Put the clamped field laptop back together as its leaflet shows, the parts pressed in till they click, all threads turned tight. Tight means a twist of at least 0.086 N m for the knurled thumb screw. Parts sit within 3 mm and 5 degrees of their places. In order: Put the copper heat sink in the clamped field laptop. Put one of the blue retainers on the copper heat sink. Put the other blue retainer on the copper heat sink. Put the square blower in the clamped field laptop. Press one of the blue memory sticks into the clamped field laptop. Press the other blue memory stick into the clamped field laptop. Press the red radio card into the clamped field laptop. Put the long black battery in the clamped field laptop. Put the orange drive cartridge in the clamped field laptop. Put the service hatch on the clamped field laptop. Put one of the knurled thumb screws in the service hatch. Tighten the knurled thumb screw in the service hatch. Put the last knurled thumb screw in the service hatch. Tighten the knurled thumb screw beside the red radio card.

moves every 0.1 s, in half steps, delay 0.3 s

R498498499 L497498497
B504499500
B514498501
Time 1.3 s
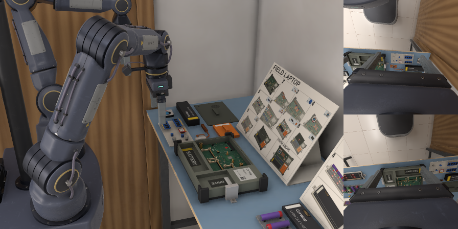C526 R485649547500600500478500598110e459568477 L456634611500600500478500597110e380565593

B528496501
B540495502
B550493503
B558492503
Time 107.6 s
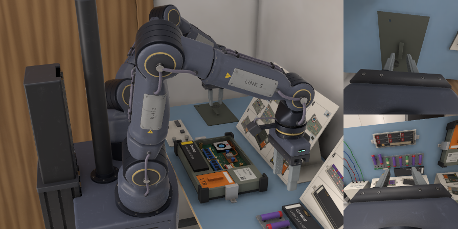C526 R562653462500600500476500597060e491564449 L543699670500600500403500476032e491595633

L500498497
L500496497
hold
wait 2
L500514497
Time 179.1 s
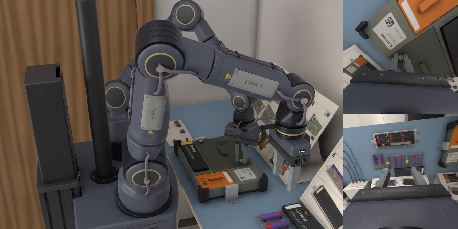C526 R563653462500600501476499597060e491564449 L553698554500600500423500563014e511583588

L496500502499618502500
L496500502500620500500e510528540
L497500500500620500500
L497500500500616500500
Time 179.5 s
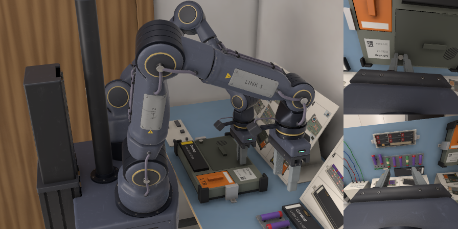C526 R563653462500600501476499597060e491564449 L553698554500600500498500600014e513587596

L497500500500616500500
L497500500500618500500
L496500502500620500500e508532533
L496500502500618500500
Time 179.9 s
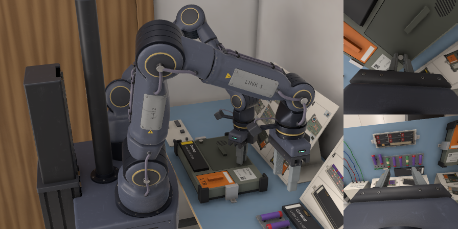C526 R563653462500600501476500597060e491564449 L553698554500600500575500566014e515592603

L496500502500618500500
L497500500500616500500
L497500500502618501500
L497500500502618501500e507532522
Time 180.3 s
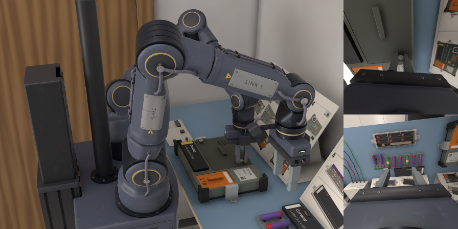C526 R563653462500600501476499597060e491564449 L553698554500600500599500483014e516598609

L497500500500618500500
L497500500499618502500
L497500500499608502510
L497500500500570500508
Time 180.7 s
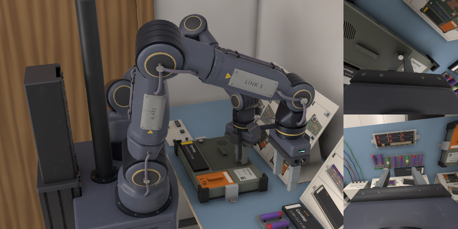C526 R563653462500600500476500597060e491564449 L553698554500600501551500414014e517604614

L497500500500526500500
hold
L499498502500492500500e500506506
L499498502500452500500
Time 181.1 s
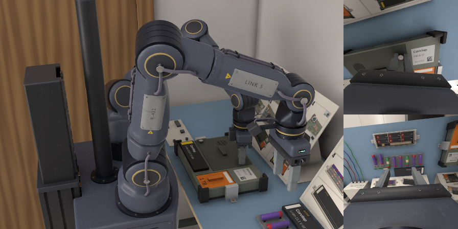C526 R563653462500600500476500597060e491564449 L553698554500600500490500401022e518607615

L499500502500410500500
L497500500500390500500
L497498500500388500500e496476483
L497498500501388498500
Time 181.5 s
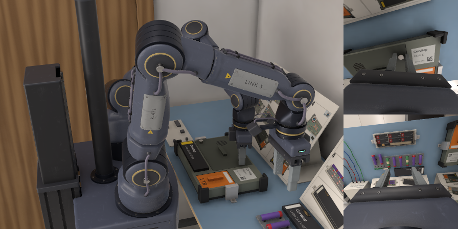C526 R563653462500600500476500597060e491564449 L553698554500600500512500401022e518605615

L500498500501386498500
L497498500500386500500e496478480
L499498502498386499500
L497498500500388500500
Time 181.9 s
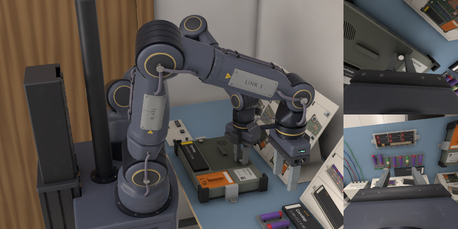C526 R563653462500600500476500597060e491564449 L553698554500600501582500442022e517599610

L497498500500386500500
L498498499500386500500e497480476
L499500502500386500500
L499498502500388500500
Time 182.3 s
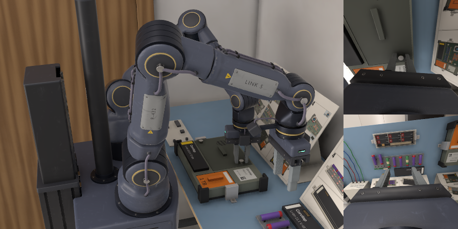C526 R563653462500600500476500597060e491564449 L553698554500600500598500522022e515594605

L497498500500390500500
L497498500500388500500
L499498502500388500500
L499500502500386500500e493482471
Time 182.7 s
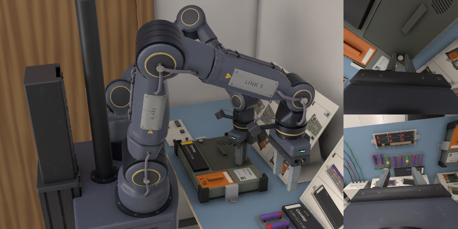C526 R563653462500600500476500597060e491564449 L553698554500600500548500588022e514589599

L497500500500388500500
L497498500500386500500
L500498500500388500500
L499498502500388500500e493486465
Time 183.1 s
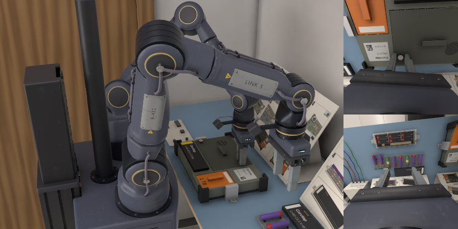C526 R563653462500600500476500597060e491564449 L553698554499600500467500595022e512585592

L497498500501396498478
L497498500501436498500
L497500500500478500500
L497500503
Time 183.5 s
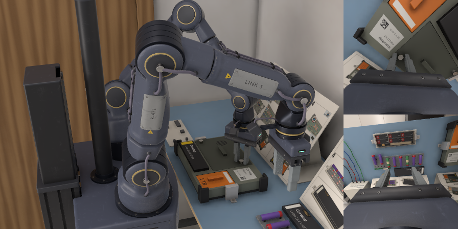C526 R563653462500600500476500597060e491564449 L553698554500600500408500539022e510581584

hold
hold
L497500503500548500500
L497500503500596500500
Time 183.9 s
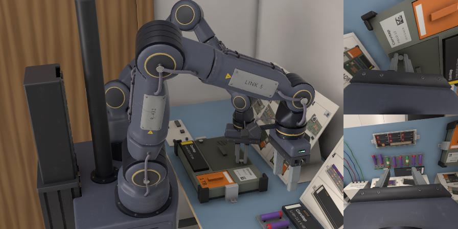C526 R563653462500600500476500597060e491564449 L553698554500600500402500521014e510581583

L497500503500616500500e512520544
L497500503500618500500
L499500502500618500500
L499500502500616500500
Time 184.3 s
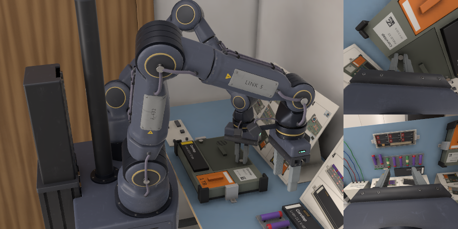C526 R563653462500600501476499597060e491564449 L553698554500600500420500561014e511583588

L499500502500616500500
L499500502500618500500e509526539
L499500502500618500500
L499500502500616500500
